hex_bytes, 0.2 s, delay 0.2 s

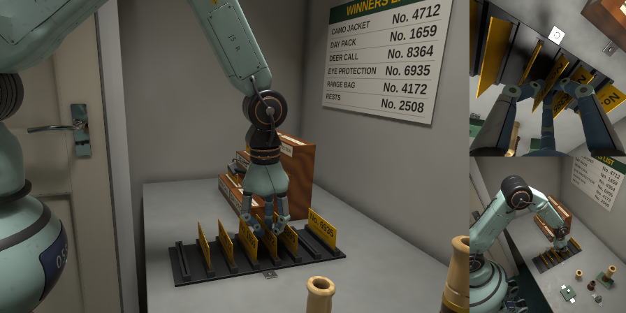R 72 309 592, 7 100 3, 96 -7 28, 11, tips 0 -13 147, 13 7 146, -11 6 147. Base. Camera 364, 0 25 97, 100 -2 0

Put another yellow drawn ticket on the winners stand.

800800800800800800FFF8007E37F77D87EB8028207F57F6800800800
